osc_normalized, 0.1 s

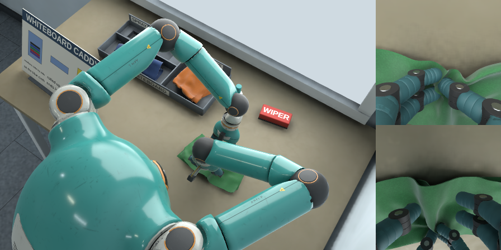R 365 1 45, 23 15 -96, -29 95 8, 38, tips 0 -28 146, 12 27 147, -12 27 147. L 439 22 21, -24 -6 -97, 25 -97 0, 0, tips 0 8 145, 12 -4 146, -12 -5 146. Base. Camera -79 -410 1264, 34 40 -85, 79 -62 3

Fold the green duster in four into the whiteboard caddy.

[0.004, 0.005, -0.030, 0.000, 0.000, 0.000, 0.40, 0.000, 0.000, 0.000, 0.000, 0.000, 0.000, 0.000, 0.000, 0.000, 0.000, 0.000, 0.000, 0.000, 0.000, 0.000, 1.00, 0.000, 0.000, 0.000, 0.000, 0.000, 0.000, 0.000, 0.000, 0.000, 0.000, 0.000, 0.000]
